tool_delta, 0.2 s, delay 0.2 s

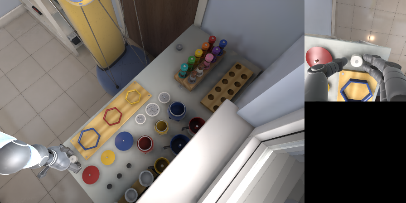R -408 851 36, 0 100 0, -78 0 63, 42, tips 0 -33 176, 15 32 178, -15 31 178. Base. Camera 1655, -4 94 35, 100 4 0

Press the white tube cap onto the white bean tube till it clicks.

R500500503500500500500t500500500i500501500m500500500 B500500500
